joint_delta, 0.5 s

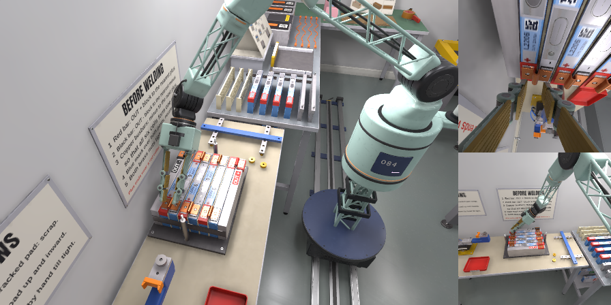R joints 71 56 93 -103 -45 45, 549 -800 153, 73 0 -69, 0 100 0, 32. Torso joints 224. Camera 1043 -472 904, -70 -17 -70, -24 97 0

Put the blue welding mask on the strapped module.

R528432609643499443524
